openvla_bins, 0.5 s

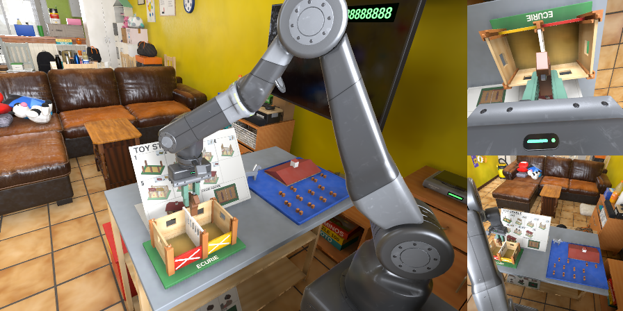R -126 131 745, -5 90 44, -85 20 -49, 19. Base. Camera 1383, 6 -90 -44

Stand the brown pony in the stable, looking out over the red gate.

101 147 106 129 117 122 34 128 128 128
